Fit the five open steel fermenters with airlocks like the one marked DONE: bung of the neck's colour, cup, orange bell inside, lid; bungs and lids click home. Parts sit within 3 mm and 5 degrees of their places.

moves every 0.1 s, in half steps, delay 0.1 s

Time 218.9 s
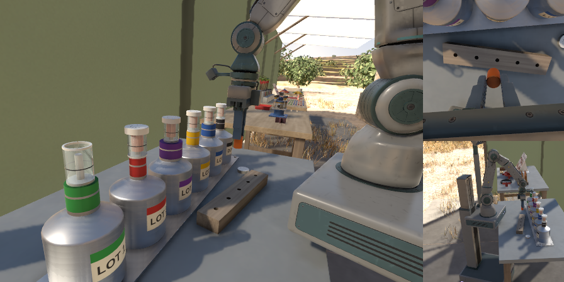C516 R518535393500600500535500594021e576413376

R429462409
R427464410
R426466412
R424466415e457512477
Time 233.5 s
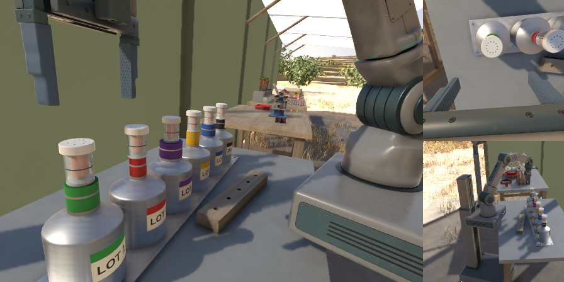C516 R466507322500600500536500593107e544427356

R565458477
R549476482501500498500
R528492489
hold
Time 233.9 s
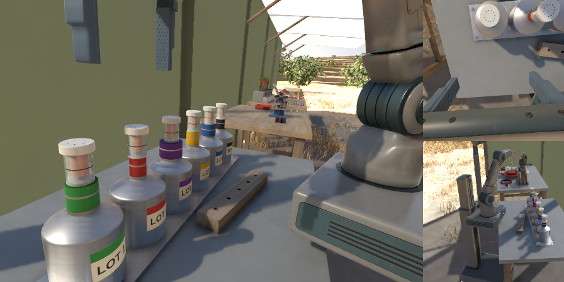C516 R479498318500600500536500593110e556421356

hold
hold
hold
hold
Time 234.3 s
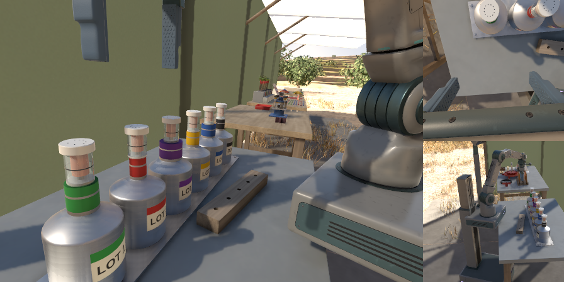C516 R480498317500600500536500593110e556420356

hold
hold
hold
hold
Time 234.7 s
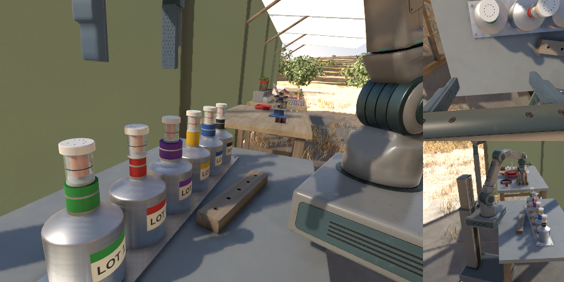C516 R480498317500600500536500593110e556420356

hold
hold
hold
hold
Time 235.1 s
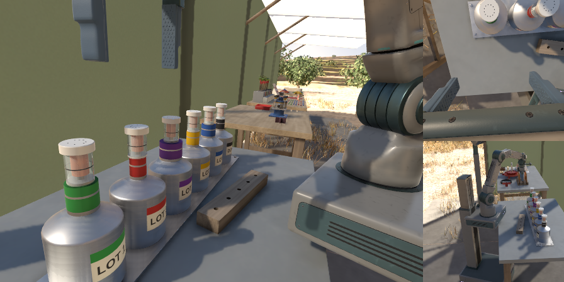C516 R480498317500600500536500593110e556420356

done
